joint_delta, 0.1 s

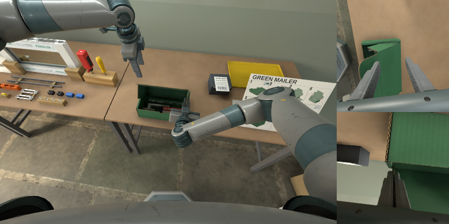R joints 61 20 -116 110 -13 -104 120, 619 -95 106, 93 -17 -34, 19 98 3, 2. L joints 95 31 -98 98 84 -77 -25, 670 126 274, 19 -5 -98, 98 -5 19, 59. Torso joints 805. Base. Head 0 56. Camera 128 1 738, 55 0 -83, 0 -100 0

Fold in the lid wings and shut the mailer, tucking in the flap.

R500501501500503502500498 L505450483519496492530500 B500500500 E500500
